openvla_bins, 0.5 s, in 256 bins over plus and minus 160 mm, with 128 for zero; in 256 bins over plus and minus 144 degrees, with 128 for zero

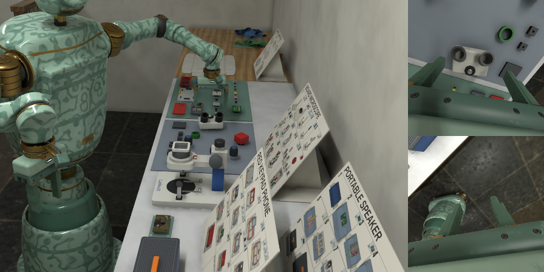R -354 143 1013, -3 90 44, -45 39 -80, 53. L 27 -132 1860, -3 90 44, -100 1 -10, 110. Base. Camera 826, 3 -90 -44

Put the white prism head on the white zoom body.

128 128 128 128 128 128 124 130 128 144 128 127 127 255 128 128 128
